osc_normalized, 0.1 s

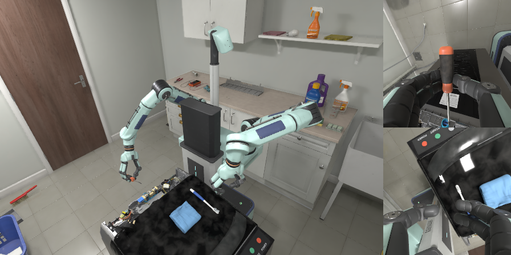R -388 -348 1091, 0 16 -99, -87 49 8, 31, tips 0 -28 159, 15 26 160, -15 25 160. L -556 258 892, -34 -30 -89, 94 -9 -33, 20, tips 0 22 176, 15 -21 177, -15 -20 177. Camera -961 -733 1869, 59 60 -54, 69 -73 -6

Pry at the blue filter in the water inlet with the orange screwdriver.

[0.000, 0.000, 0.000, 0.000, 0.000, 0.000, 0.60, 0.000, 0.000, 0.000, 0.000, 0.000, 0.000, 0.000, 0.000, 0.000, -0.012, -0.057, -0.016, 0.000, 0.000, 0.000, 0.93, 0.000, 0.000, 0.000, 0.000, 0.000, 0.000, 0.000, 0.000, 0.000]
